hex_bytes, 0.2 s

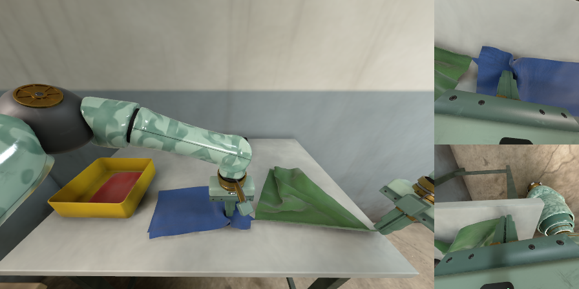R 422 372 202, -26 96 0, 17 5 -98, 2. L 36 389 260, 1 100 0, -100 1 -1, 0. Base. Head 0 32. Camera 1243, 0 52 85, 100 0 0

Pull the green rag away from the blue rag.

81F8077F7800800800F6D800800800800800800FED800800800800800
